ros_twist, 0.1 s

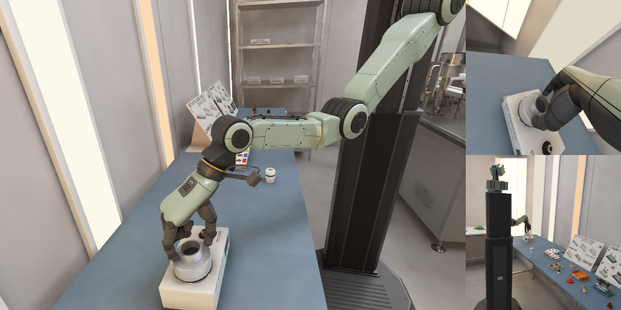R 597 -565 133, -1 -1 -100, 69 -72 0, 36, tips 20 18 149, 20 94 150, 8 52 89, -14 48 79. Base. Camera 966 -377 532, -89 -21 -41, -21 98 -4

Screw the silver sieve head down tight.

twist: {linear: {x: 0.002, y: 0.004, z: 0.008}, angular: {x: -0.62, y: 0.44, z: 1.30}}
gripper: {position: 0.037}
thumb: {thumb_x: 0.000, thumb_y: 0.000, thumb_z: 0.000}
index: {index_x: 0.000, index_y: 0.000, index_z: 0.000}
middle: {middle_x: 0.000, middle_y: 0.000, middle_z: 0.000}
ring: {ring_x: 0.000, ring_y: 0.000, ring_z: 0.000}
cmd_vel: {linear: {x: 0.000, y: 0.000}, angular: {z: 0.00}}
